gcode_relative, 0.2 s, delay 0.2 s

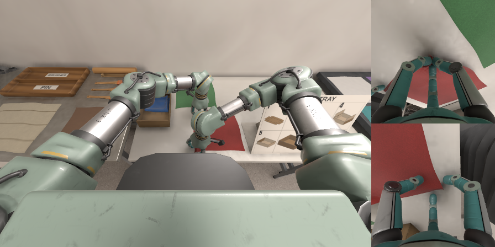R 337 -68 817, 0 -1 -100, -70 71 -1, 47, tips 0 -31 147, 27 16 146, -27 16 146. L 545 -80 828, -1 -1 -100, 97 -26 -1, 3, tips 0 6 148, 9 -7 147, -10 -7 145. Base. Head 0 57. Camera 97 -1 1421, 54 0 -84, 0 -100 0

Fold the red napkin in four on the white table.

T1 G91 G1 X0.2 Y-0.7 Z-2.5 A0.0 B0.0 C0.0 S46.9
T2 G91 G1 X0.0 Y0.0 Z0.0 A0.0 B0.0 C0.0 S1.4
